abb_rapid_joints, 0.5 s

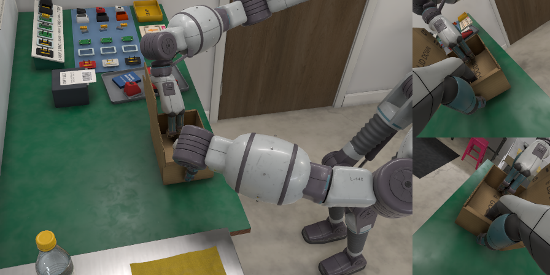R joints 73 29 -54 77 79 -79 -57, 759 -107 825, -1 -14 -99, -3 99 -14, 5, tips 22 57 152, 30 83 153, 6 82 152. L joints 74 34 -56 76 90 -73 -62, 763 126 834, 0 0 -100, -1 100 0, 5, tips 21 -58 151, 30 -83 153, 6 -83 153. Torso joints 492. Base. Camera 980 914 1731, -23 -70 -68, -96 26 6
T_ROB_R: MoveAbsJ [73.1,29.3,-54.3,76.6,79.2,-79.0,-57.4], vmax, fine, tool0;
T_ROB_R: g_MoveTo 4.7;
T_ROB_R: Set_thumb [21.6,57.4,152.4];
T_ROB_R: Set_index [29.7,82.5,153.5];
T_ROB_R: Set_middle [6.0,82.4,151.9];
T_ROB_L: MoveAbsJ [73.7,33.8,-56.1,76.3,89.7,-72.6,-61.6], vmax, fine, tool0;
T_ROB_L: g_MoveTo 4.7;
T_ROB_L: Set_thumb [21.5,-58.1,151.1];
T_ROB_L: Set_index [29.5,-82.9,153.2];
T_ROB_L: Set_middle [5.7,-83.5,152.8];
Set_torso [491.6];
Set_base [0.0,0.0,0.0];

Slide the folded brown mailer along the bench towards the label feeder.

T_ROB_R: MoveAbsJ [73.1,29.2,-54.4,76.7,79.1,-78.9,-57.5], vmax, fine, tool0;
T_ROB_R: g_MoveTo 10.9;
T_ROB_R: Set_thumb [21.5,53.3,152.0];
T_ROB_R: Set_index [29.7,87.4,153.5];
T_ROB_R: Set_middle [6.0,86.8,151.9];
T_ROB_L: MoveAbsJ [73.7,33.8,-56.2,76.2,89.6,-72.5,-61.5], vmax, fine, tool0;
T_ROB_L: g_MoveTo 10.7;
T_ROB_L: Set_thumb [21.3,-54.3,150.5];
T_ROB_L: Set_index [29.5,-87.3,153.2];
T_ROB_L: Set_middle [5.5,-87.9,152.8];
